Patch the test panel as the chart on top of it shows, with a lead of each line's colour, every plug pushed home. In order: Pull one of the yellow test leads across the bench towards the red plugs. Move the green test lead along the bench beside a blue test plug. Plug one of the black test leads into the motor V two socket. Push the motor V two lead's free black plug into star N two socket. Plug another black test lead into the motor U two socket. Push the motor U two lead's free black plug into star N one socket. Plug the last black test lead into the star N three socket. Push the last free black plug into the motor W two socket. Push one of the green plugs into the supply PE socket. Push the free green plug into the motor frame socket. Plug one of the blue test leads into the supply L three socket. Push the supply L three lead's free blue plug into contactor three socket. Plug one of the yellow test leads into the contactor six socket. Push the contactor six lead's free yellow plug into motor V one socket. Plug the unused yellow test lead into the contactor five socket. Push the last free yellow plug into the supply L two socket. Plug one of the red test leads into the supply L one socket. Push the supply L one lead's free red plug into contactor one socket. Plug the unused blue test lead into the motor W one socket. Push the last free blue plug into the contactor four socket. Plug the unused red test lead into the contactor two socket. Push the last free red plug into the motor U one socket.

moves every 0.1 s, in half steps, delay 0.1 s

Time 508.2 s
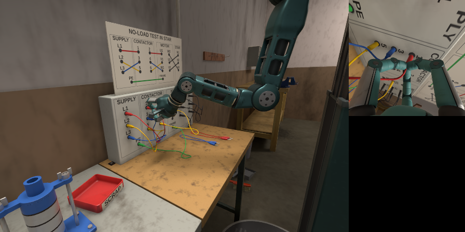C516 R474544433437525574506407537000t500491638i505503637m493504638e575527391

R475500517t500512492i487493488m514492487
R477500517t500518487i480489480m522487478
R475500519t500520484i477487475m525486474
Rt500518485i478487476m524486476
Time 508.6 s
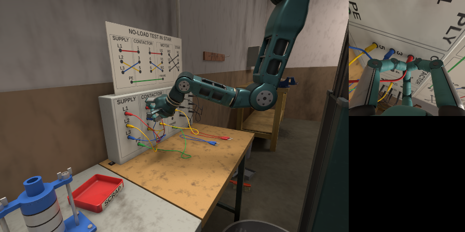C516 R472544433437525574506407536000t500493635i505503635m494504635e573527392

Ri477487477m524486477
hold
hold
R491500509
R504502503t500517486i478487478m523487478
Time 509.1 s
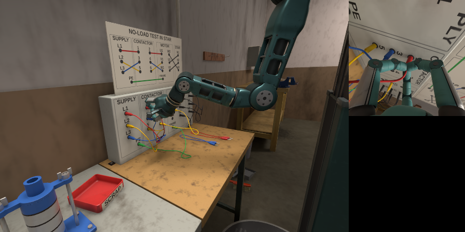C516 R472544433437525573506407536000t500493635i505503635m494503635e573527392

R508504499t500511491i485491485m516491485
R508502497t500497498i500500496m501500496
R509498495t500487502i511506501m489506501
R509498495t500486502i513508501m487508501
